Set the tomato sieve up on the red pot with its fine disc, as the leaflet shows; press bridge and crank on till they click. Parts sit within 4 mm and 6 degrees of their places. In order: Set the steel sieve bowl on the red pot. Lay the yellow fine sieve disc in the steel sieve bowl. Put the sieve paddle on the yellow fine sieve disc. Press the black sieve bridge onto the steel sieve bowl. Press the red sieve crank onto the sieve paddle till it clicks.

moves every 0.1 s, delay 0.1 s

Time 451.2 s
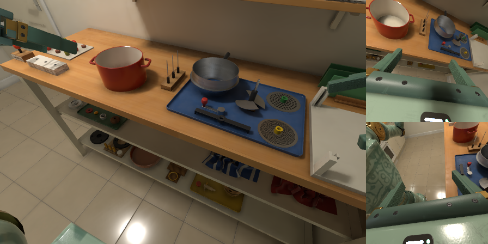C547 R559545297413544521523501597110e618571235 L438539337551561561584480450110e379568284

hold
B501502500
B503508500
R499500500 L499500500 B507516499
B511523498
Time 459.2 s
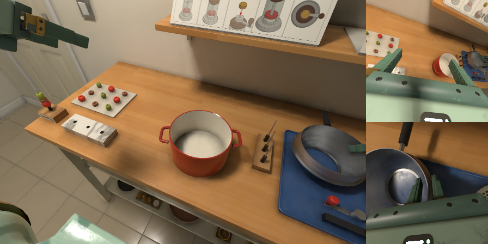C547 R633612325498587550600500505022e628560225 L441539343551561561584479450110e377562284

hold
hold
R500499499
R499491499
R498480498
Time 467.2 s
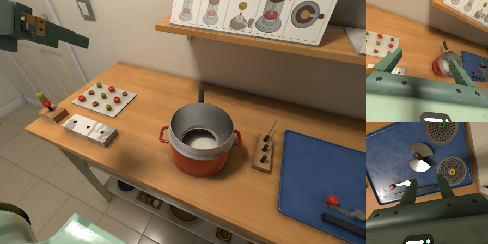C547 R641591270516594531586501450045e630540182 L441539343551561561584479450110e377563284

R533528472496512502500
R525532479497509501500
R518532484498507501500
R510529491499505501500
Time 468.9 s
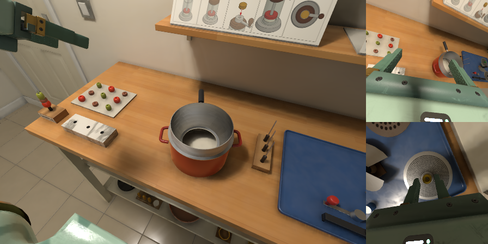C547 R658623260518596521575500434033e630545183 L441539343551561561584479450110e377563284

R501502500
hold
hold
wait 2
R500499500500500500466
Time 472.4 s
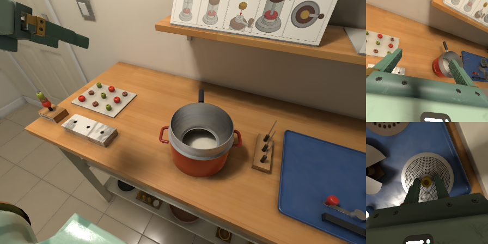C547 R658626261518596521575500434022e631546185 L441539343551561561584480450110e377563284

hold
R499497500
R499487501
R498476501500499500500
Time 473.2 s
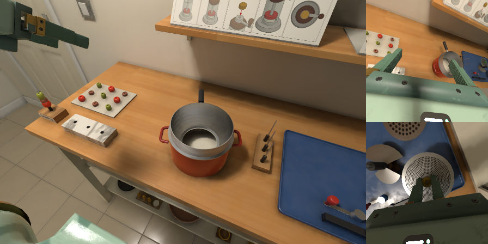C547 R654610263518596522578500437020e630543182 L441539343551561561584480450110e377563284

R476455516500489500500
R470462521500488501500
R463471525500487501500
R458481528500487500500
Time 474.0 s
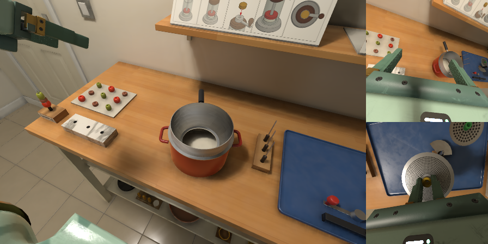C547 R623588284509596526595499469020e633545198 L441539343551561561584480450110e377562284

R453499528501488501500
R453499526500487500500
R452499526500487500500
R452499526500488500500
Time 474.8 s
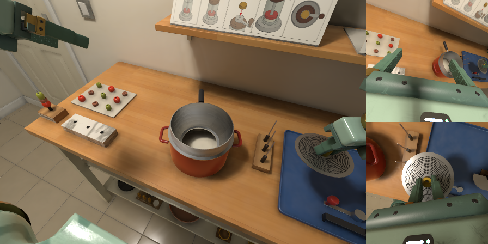C547 R581587308498596528600500506020e626550235 L441539343551561561584480450110e377562284

R449498521500487500500
R449498520500488501500
R450499520501488501500
R449499519501487500500
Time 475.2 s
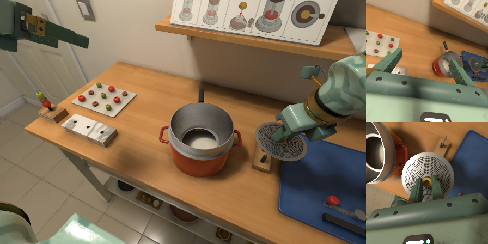C547 R559587318493596527597500525020e616550253 L441539343551561561584480450110e377562284

R449498518500487500500
R449499518500488501500
R450499518501488501500e462502526
R451498516501489501500
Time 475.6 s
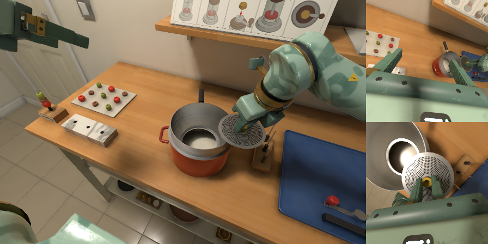C547 R536587326488596525590500543020e601548267 L441539343551561561584480450110e377562284

R456499514501492500500
R461499512501494500500
R468499511500496501500
R477499508500497501500
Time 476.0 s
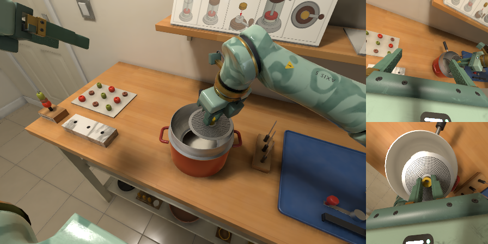C547 R518587332485596523584500554020e584548276 L441540343551561561584479450110e377563284

R489499503
hold
R501499500
hold
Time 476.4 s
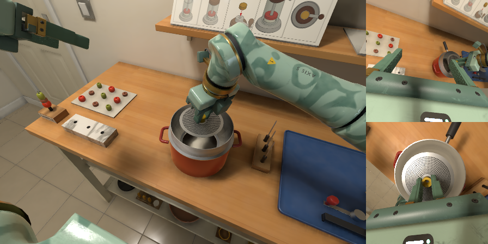C547 R513587334484596523583500555020e579547279 L441539343551561561584480450110e377563284

R500502500
R501510499
R502520500
R502527500
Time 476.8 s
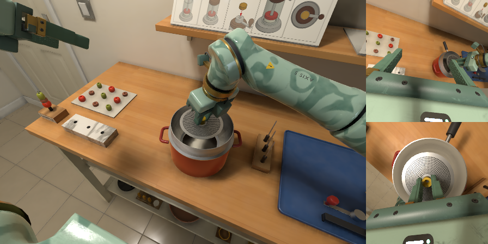C547 R513590334484596523583500555020e579548278 L441540343551561561584479450110e377563284

R502530500
R501529500e500520496
R500525500e498518497
R500520500e498514497
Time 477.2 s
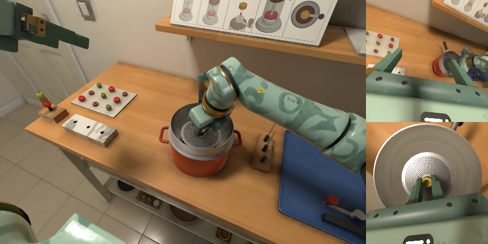C547 R514603334484596523583501555020e579556277 L441539343551561561584479450110e377563284

R500516499500500499500
R501512499
R500509500
R500505500
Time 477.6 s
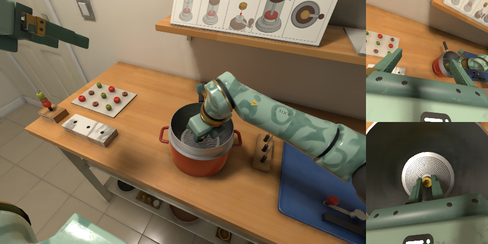C547 R514610334485596523583500555020e578561276 L441539343551561561584479450110e377563284

hold
hold
R501500499500500500517
hold
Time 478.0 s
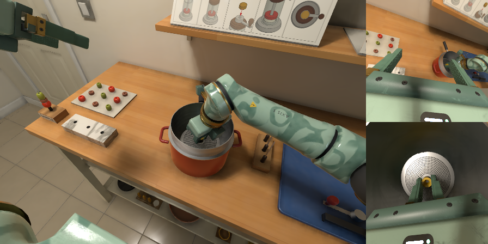C547 R514611334485596523583500555020e578562276 L441539343551561561584479450110e377563284

R500500500
hold
R500497500
R500485500
R500471499
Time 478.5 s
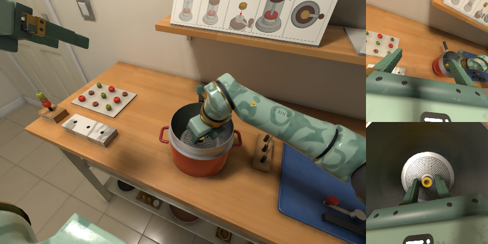C547 R514610334485596523583500555037e578561276 L441539343551561561584479450110e377563284

R500461498
R504456498
R516458494
R529465488501501501500e529485491
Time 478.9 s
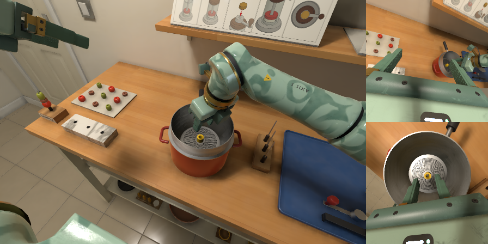C547 R515593334485596523583500555037e580552278 L441539343551561561584479450110e377563284

R541480484502503502500e541498482
R548494482503504502500e546507475
R550501482504506502500
R551502482505507503509
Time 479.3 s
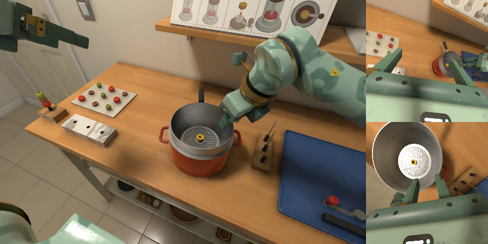C547 R533585327484595528586500551037e596549270 L441539343551561561584479450110e377563284

R551502481505507503500
R550502481505506503500
R550502481506507502500
R550503481506507502500
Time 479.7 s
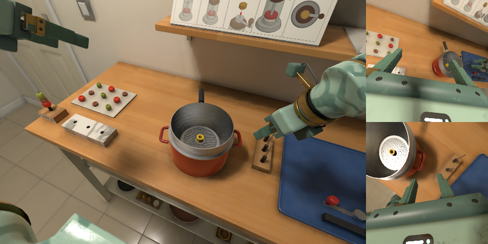C547 R555586319482591538591500542046e614554253 L441539343551561561584479450110e377563284

R550502481505507502500
R550502480504507502500
R549502480503506501500
R550502480501506500500
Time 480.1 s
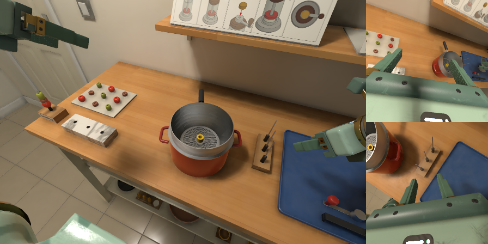C547 R577587310484587547595500532046e627556231 L441539343551561561584479450110e377563284

R550502479500507500500
R549502479500507500500
R549502479500507500500
R549502479500507500500
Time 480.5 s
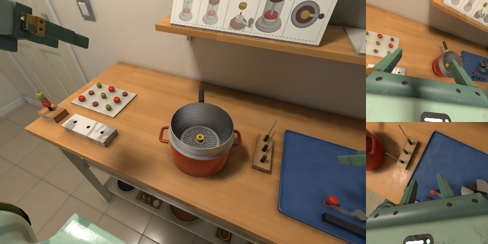C547 R599588301488587549597500523046e632553210 L441539343551561561584479450110e377563284

R550503478500506499500
R549504478499506499500
R548506478499507500500
R546508479500507500500
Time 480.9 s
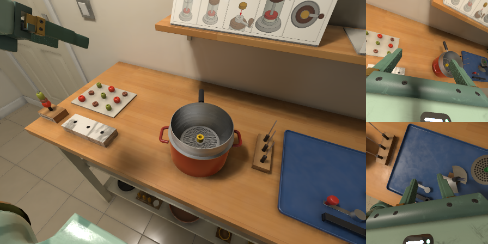C547 R621589291494587549599500513046e632548194 L441539343551561561584479450110e377563284

R543508481500505500500
R537508484500504500500
R530508487
R522507490500502499500
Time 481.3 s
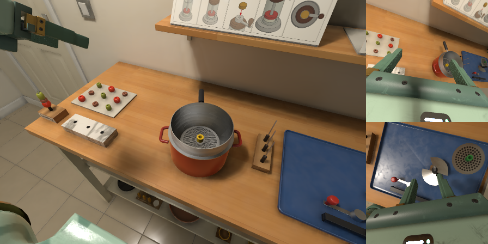C547 R639593283497587549600500506046e631543185 L441539343551561561584479450110e377563284

R511504494
R503500498
hold
hold
hold
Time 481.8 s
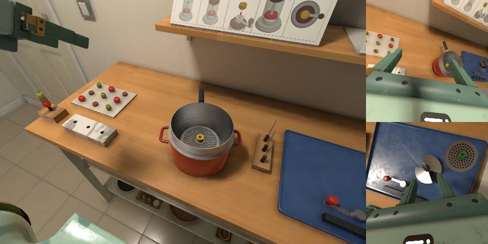C547 R643595281498587549600500504046e631542183 L441539343551561561584479450110e377563284

R499501501
R499509505
R499519510
R499526515
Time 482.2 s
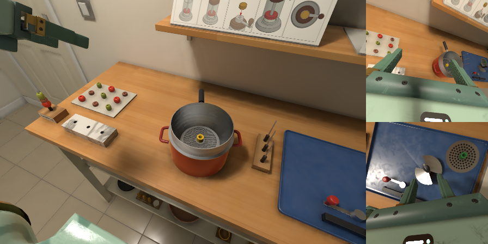C547 R643597283498587549600500504046e631543184 L441539343551561561584479450110e377563284

R499528517
R499526515
R499524513500500500486
R499518510
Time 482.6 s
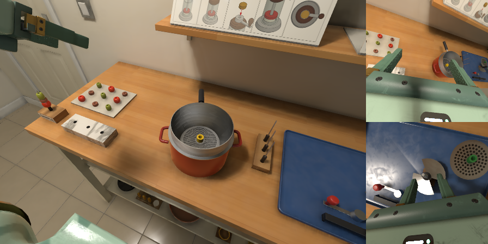C547 R643609290498587549600500505046e632550191 L441539343551561561584479450110e377563284

R499513507
R499507504
hold
hold
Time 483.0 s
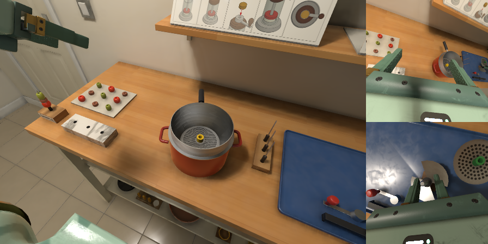C547 R642614292498587549600500505032e631554195 L441539343551561561584480450110e377563284

hold
hold
R500499500500500500468
hold
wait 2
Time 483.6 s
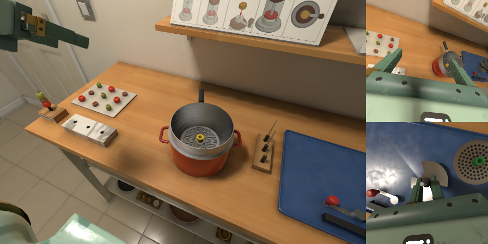C547 R642614293498587549600500504019e631554195 L441539343551561561584479450110e377563284

R500494499
R499484499
R496473501
R492465502500499500500
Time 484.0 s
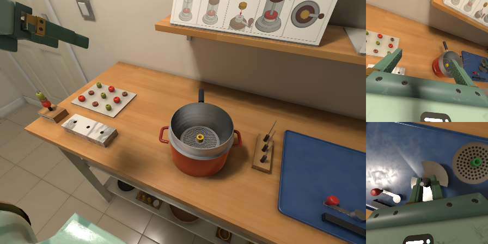C547 R642610293498587549600500504018e631553195 L441539343551561561584479450110e377563284

R486459504500498500500
R481456505500497501500
R476456507500496500500
R469460510500496500500
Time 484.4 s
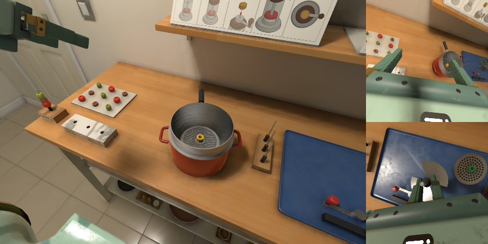C547 R636591295496587549600500507018e632549195 L441539343551561561584480450110e377563284

R461467513500496500500
R455477514500496501500
R452486515500496501500
R451494516500496500500
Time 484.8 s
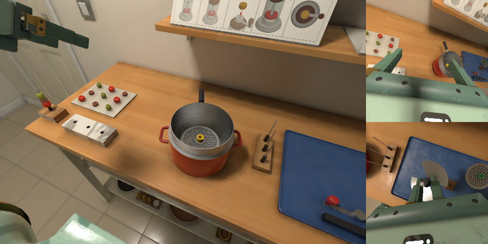C547 R618579300493587549599500513018e633548203 L441539343551561561584480450110e377563284

R450498516501496500500
R449499516501496500500
R449498516500496500500
R450499516500496501500
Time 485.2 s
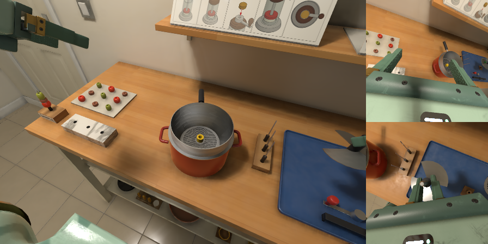C547 R596578308491587549598499519018e631551217 L441539343551561561584480450110e377562284

R449499516500496501500
R449499515500495500500
R449498515500495500500
R449498516500496500500
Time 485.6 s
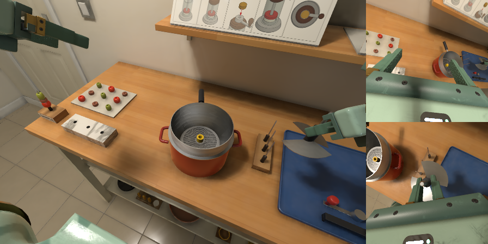C547 R573578315488587548597500526018e626553235 L441539343551561561584480450110e377562284

R449499516500496501500
R449499516500496501500
R449499516501496500500
R450498516501496500500
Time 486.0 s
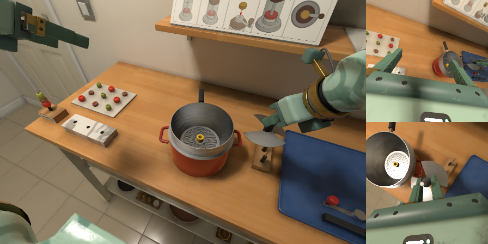C547 R551577322484587546595500531018e615552253 L441539343551561561584480450110e377562284

R450498515500496500500
R450498515500496501500
R453498515501497501500e467490525
R459499513501497500500e470488520
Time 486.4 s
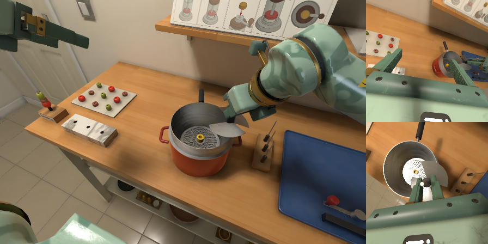C547 R528577329482587545593500537018e600550268 L441539343551561561584480450110e377562284

R466499510
R473499508
R482499506500499501500
hold
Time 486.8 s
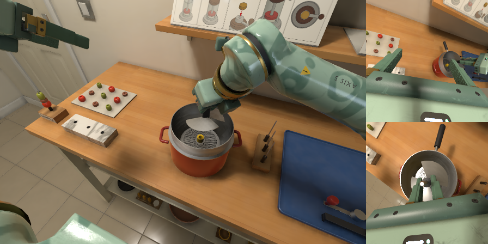C547 R514577334481587545592500539018e588547275 L441539343551561561584480450110e377563284

hold
hold
hold
R500509500e502502499
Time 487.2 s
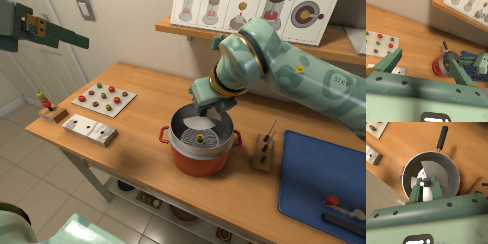C547 R513577335480587545592500540018e586547276 L441539343551561561584480450110e377563284

R500519501e502504499
R501526501e503510498
R501529501
R500527500501499500500
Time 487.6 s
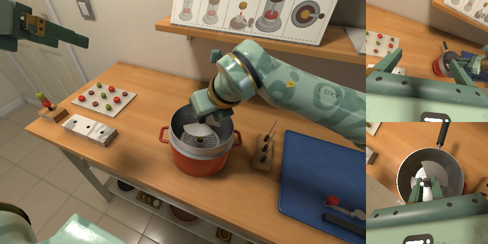C547 R514586335480587545592500540018e587548275 L441539343551561561584479450110e377562284

R500523499
R500518500e501507498
R501516500e501500499
R501512500
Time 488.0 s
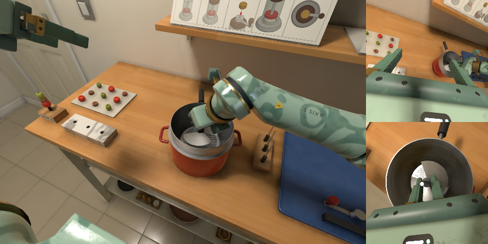C547 R513596335480587546591500541018e587554274 L441539343551561561584479450110e377562284

R500509499
hold
hold
hold
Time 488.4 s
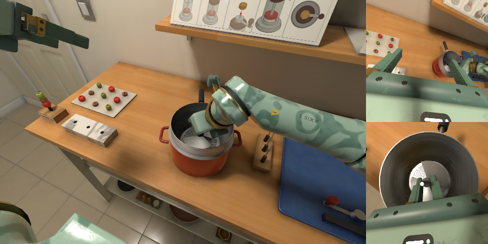C547 R514600335480587546591500541018e587556274 L441539343551561561584479450110e377563284

R500500499500500500516
hold
hold
hold
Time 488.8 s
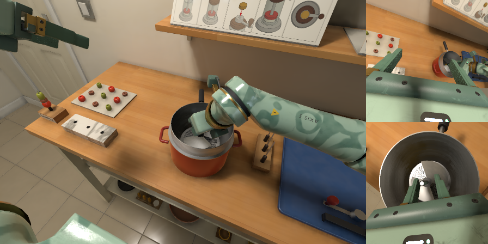C547 R514600335480587546591500541034e587556274 L441539343551561561584479450110e377563284

R501497499
R502486496
R504474492
R506463488
R510459486
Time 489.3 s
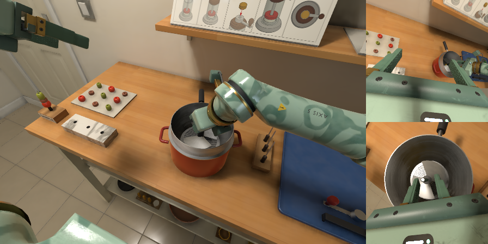C547 R515594333480587546591500540034e589552274 L441539343551561561584479450110e377563284

R526471490
R543486494
R552498496498500499500
R555504497
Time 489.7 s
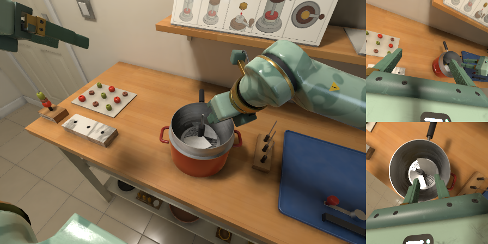C547 R526582329480587546592500540034e599545269 L441539343551561561584479450110e377563284

R553506495498500499500
R553506493497500499500
R553506490496498498500
R552506488496496498500
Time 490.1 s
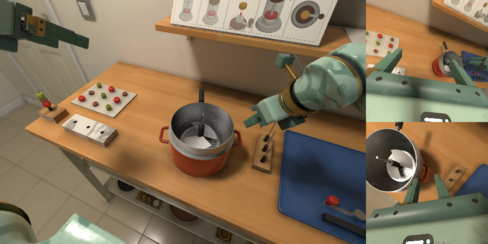C547 R550584327481588543591500540034e614546256 L441539343551561561584479450110e377563284

R550506484497493498500
R550507481498489498500
R548509476498488499500
R545510474499488499500
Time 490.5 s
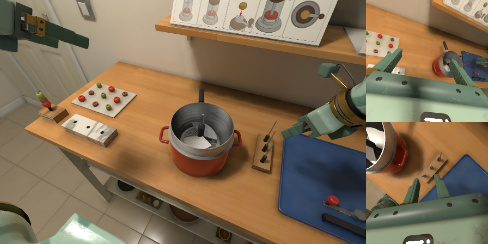C547 R573587320479591536586500550034e624545241 L441539343551561561584479450110e377563284

R542512470500487500500
R540513467501487500500
R537515465501488501500
R535516463501487501500
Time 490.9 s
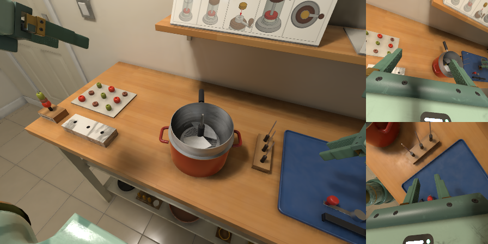C547 R591592307473591532575500566034e631546222 L441539343551561561584479450110e377563284

R531517461502487501500
R529518460502488502500
R528518459501488502500
R527518459501488501500
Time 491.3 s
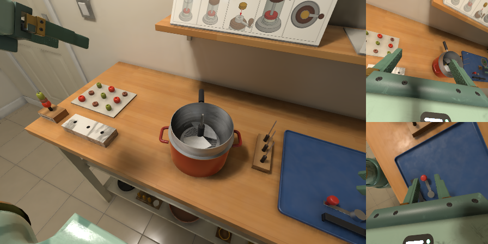C547 R606600290465589528561500579034e633546202 L441539343551561561584479450110e377563284

R524517461501489501500
R521515465500491501500
R517512472499494500500
R513509479500497500500
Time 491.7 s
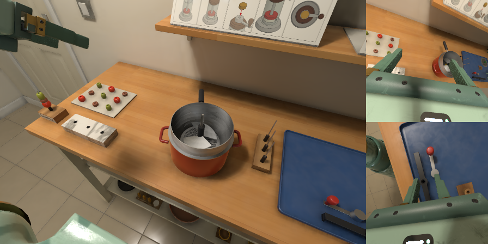C547 R615607274459588524549499587034e632545189 L441539343551561561584479450110e377563284

R506505488500498500500
R502501496
hold
hold
